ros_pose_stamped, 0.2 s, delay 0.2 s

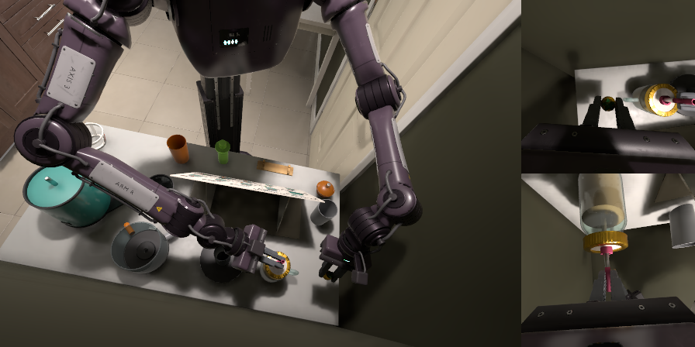R 574 -51 935, 58 70 -42, -77 64 1, 7. L 651 60 939, 30 -28 -91, -67 -74 0, 24. Base. Camera 610 -202 1606, -40 27 -88, 37 92 11
right_pose: {position: {x: 0.5739, y: -0.0509, z: 0.9353}, orientation: {x: -0.356, y: 0.763, z: 0.232, w: 0.488}}
right_gripper: {position: 0.0075}
left_pose: {position: {x: 0.6514, y: 0.0600, z: 0.9393}, orientation: {x: 0.913, y: -0.350, z: 0.195, w: 0.076}}
left_gripper: {position: 0.0236}
base: {forward: 0.0000, left: 0.0000, turn_left: 0.000}

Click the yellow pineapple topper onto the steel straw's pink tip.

right_pose: {position: {x: 0.5743, y: -0.0507, z: 0.9361}, orientation: {x: -0.356, y: 0.762, z: 0.232, w: 0.489}}
right_gripper: {position: 0.0353}
left_pose: {position: {x: 0.6515, y: 0.0600, z: 0.9393}, orientation: {x: 0.913, y: -0.350, z: 0.195, w: 0.076}}
left_gripper: {position: 0.0003}
base: {forward: 0.0001, left: -0.0001, turn_left: 0.000}
